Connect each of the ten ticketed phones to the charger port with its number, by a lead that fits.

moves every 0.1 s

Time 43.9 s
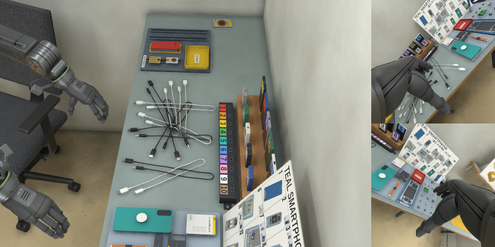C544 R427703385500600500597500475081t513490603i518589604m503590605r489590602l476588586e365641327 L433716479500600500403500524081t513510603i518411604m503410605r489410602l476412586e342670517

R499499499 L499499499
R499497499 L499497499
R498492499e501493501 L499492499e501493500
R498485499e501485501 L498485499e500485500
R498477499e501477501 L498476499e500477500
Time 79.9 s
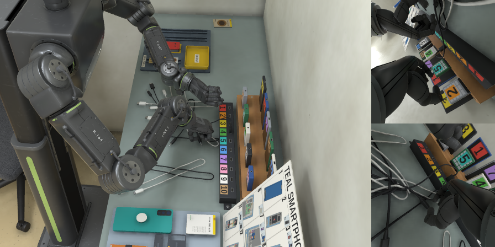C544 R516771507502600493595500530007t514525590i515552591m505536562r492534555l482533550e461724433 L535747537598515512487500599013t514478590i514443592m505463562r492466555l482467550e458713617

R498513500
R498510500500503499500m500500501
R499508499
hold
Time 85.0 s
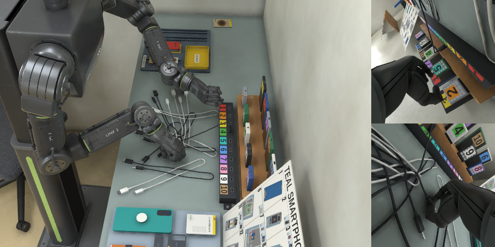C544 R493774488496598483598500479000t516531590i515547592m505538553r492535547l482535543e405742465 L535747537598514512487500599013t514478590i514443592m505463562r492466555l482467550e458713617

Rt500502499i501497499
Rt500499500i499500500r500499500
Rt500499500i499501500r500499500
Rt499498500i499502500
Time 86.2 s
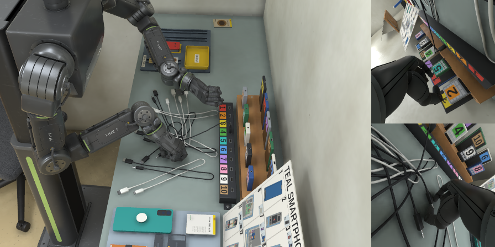C544 R493774488496598483598500479007t516526590i515553592m505538553r492535547l482535543e405742465 L535747537598514512487500599013t514478590i514443592m505463562r492466555l482467550e458713617

R500484500500497500500t499499500i500501500m500499505l501498502e500500505
R502481501500493500500m500498506r500499505l500498505e500500504
R503482502500487500500m500499506r500499504l500499503e503500498
R505484503500482500500t500498500i500501500m500500505l500500502e506502489
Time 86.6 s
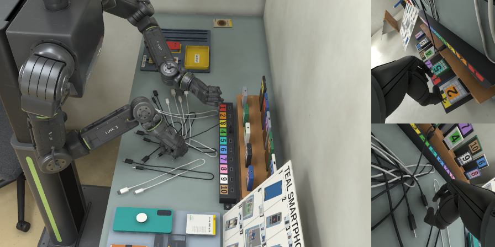C544 R493769488497598483599500485008t515525590i515554592m505536559r492534551l482533547e405742466 L535747537598514512487500599013t514478590i514443592m505463562r492466555l482467550e458713617

R506487503500478500500r500500502l500500501
R507490503500475500500t500498501i500501500l500500501
R507492504500475500500m500500501r500500502l500500501
R507494504501474500500i500501500r500500503l501500502
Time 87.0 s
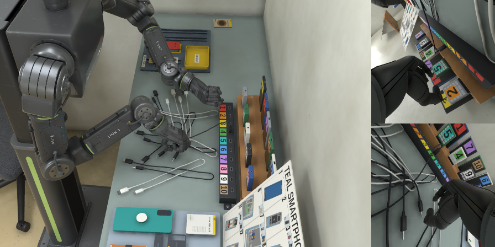C544 R496765490501598482600500508010t515523590i515555592m505536562r492534553l482533548e409742460 L535747537598515512487500599013t514478590i514443592m505463562r492466555l482467550e458713617

R506494504501475500500l501500502
R506495505502475500500t500499500i500501500
R504495505502475501500l500500501e522498467
R503496506502475502500t499498500i499501500e526495462
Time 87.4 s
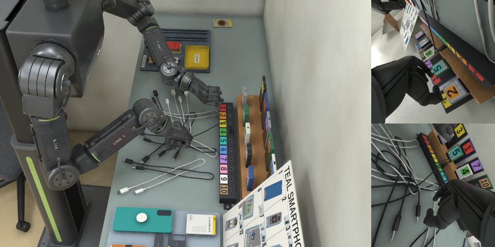C544 R498764492506599485592500539012t515522591i515556592m505536562r492534556l482533550e414742451 L535747537598514512487500599013t514478590i514443592m505463562r492466555l482467550e458713617

R501496507503475503500e527494463
R499497508504475504500i500501500
R496498510505475505500i500501500e523493474
R493498512506476506500e526490470
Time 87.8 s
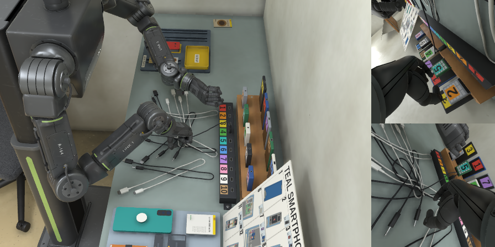C544 R499763495506599489577502563014t514521591i514558592m505536562r492534556l482533550e422740440 L535747537598515512487500599013t514478590i514443592m505463562r492466555l482467550e458713617

R488500515507477508500e530486467
R484501516508478511500e533483466
R479504518509480514500e532482469
R475505520510482516500e530482474
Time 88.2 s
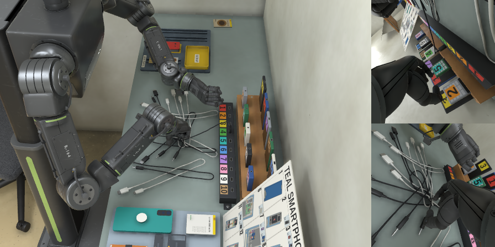C544 R495763499499600497561503579014t514521591i514558592m505536562r492534556l482533550e432736430 L535747537598514512487500599013t514478590i514443592m505463562r492466555l482467550e458713617

R471507522511484517500e527483479
R469507523511485518500e522487488
R468507523511485518500
R468508523510485518500e513497504
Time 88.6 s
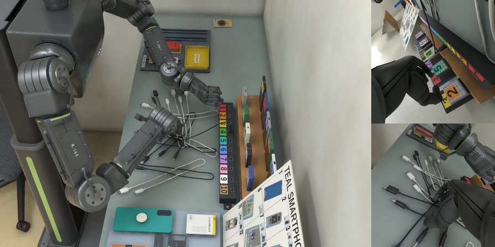C544 R484765508478597507542503591014t514521591i514558592m505536562r492534556l482533550e440731425 L535747537598514512487500599013t514478590i514443592m505463562r492466555l482467550e458713617

R471507522509486516500e514497504
R475506519508488514500e513498505
R484503512
R491502506503496505500
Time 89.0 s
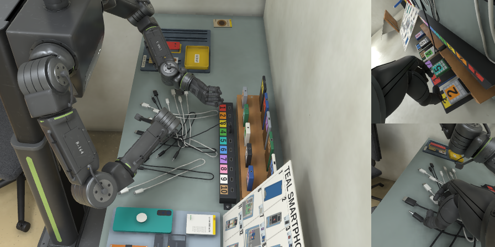C544 R475767514461592511528501596014t514521591i514558592m505536562r492534556l482533550e444731427 L535747537598515512487500599013t514478590i514443592m505463562r492466555l482467550e458713617

hold
hold
hold
hold
R491500501500501500500t500501500i500499500
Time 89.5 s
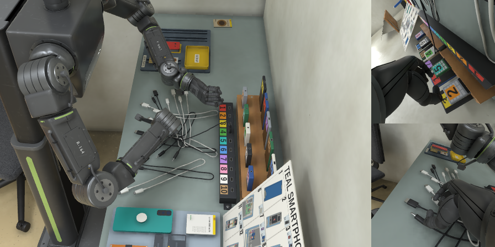C544 R475767515460591511527500596014t514521591i514558592m505536562r492534556l482533550e444731427 L535747537598514512487500599013t514478590i514443592m505463562r492466555l482467550e458713617

R483502503500502500500t500503500i500497500
R475505505t500503499i500498499r500500499
R474508505500502500500t501504498i501496498m500500498r500500498l500500498
R479511504t501500500i500499500m500501500r499500500l500499500
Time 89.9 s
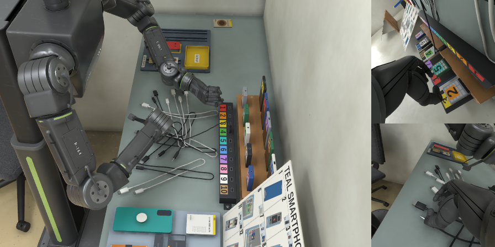C544 R469768516460591512529500596010t514523590i514556591m505536562r492534555l482533550e440732426 L535747537598514512487500599013t514478590i514443592m505463562r492466555l482467550e458713617

R486514502t500501500i500498500r499500500l500500499
R492514501500501500500t500499501i500500501r500500501l500500501
R496512500t500501500i500498500m500500501
R498509500t500504499i500496499m500500498r500500498l500500499
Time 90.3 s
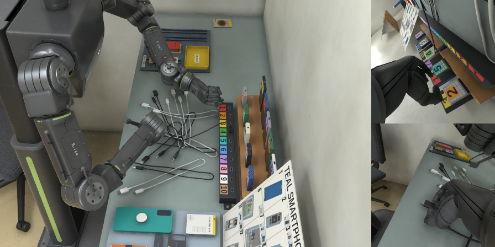C544 R465773517460591512530500595009t514524590i515554591m505537562r492534555l482533550e437733427 L535747537598515512487500599013t514478590i514443592m505463562r492466555l482467550e458713617

R500507500t500501500i500500501m500500501r500500501l501500500
Rt500499500i500501500m500500501r500500501
Rr500500501l500500501
Ri500501500
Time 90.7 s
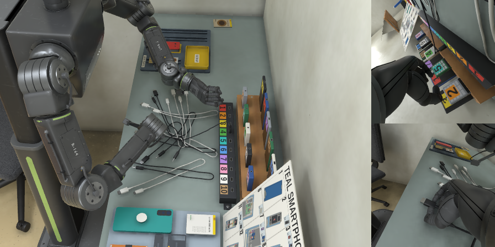C544 R465775517460591512530500595007t515526590i515554591m505537563r492534556l482533550e437733427 L535747537598514512487500599013t514478590i514443592m505463562r492466555l482467550e458713617

R499501499t499501501i500497500
Rt499503501i500495500
hold
Rt499498500i500499500
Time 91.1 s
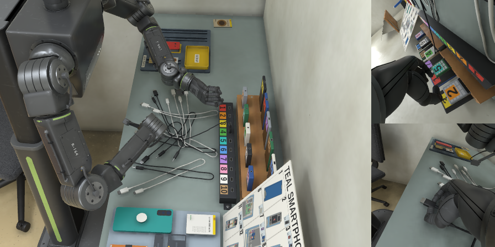C544 R465775517460591512530500595005t516527590i515551592m505537563r492534555l482533550e436733427 L535747537598514512487500599013t514478590i514443592m505463562r492466555l482467550e458713617

Rt499501499i500498499m500500499r500500499
Rt499504498i501496498m500500497r500500497l501500498
hold
Ri501495498m500500497
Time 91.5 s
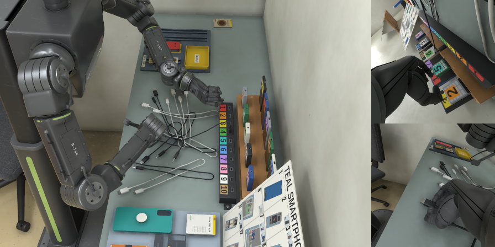C544 R465775517460591512530500595004t516527590i515551591m505537560r492534553l482533549e436733427 L535747537598514512487500599013t514478590i514443592m505463562r492466555l482467550e458713617

Rt500504499m500500497r500500498l501500498
Rr500500498
Rm500500497r500500498l500500498
hold
Rm500500497r500500498l500500498
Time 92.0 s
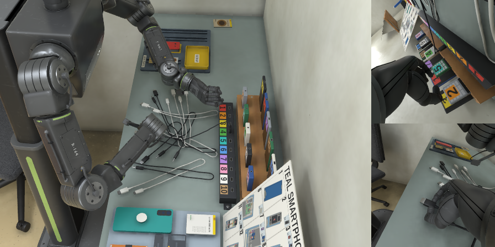C544 R465775517460591512530500595004t516527590i515550591m505537556r492533551l482533546e436733427 L535747537598514512487500599013t514478590i514443592m505463562r492466555l482467550e458713617

R499499499t500507497i501494497r500500498
R499496499m500500498l500501498
R499491499i501493497m500501498r500501498
R499485500t500505498i501495498
